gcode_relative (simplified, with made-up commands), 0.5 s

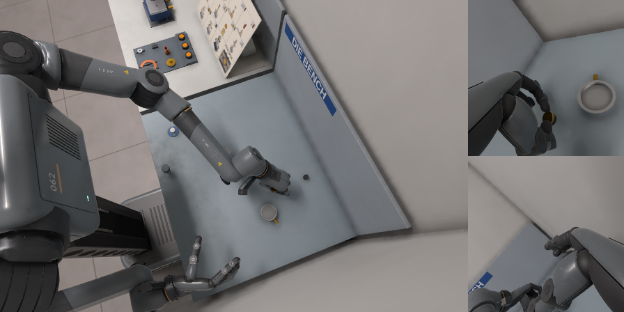R 337 -266 998, 75 66 -6, 66 -75 4, 96, tips 17 -13 122, 29 106 124, 6 107 125, -18 107 121. L 585 -134 828, 0 1 -100, -82 57 1, 6, tips 17 -29 108, 25 -59 109, 6 -45 63, -13 -42 56. Camera 402 -292 1772, 9 32 -94, 94 -35 -3

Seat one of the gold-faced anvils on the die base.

T2 G91 G1 X-24.4 Y-50.4 Z-9.7 A-0.1 B-0.1 C-6.6 S0.0
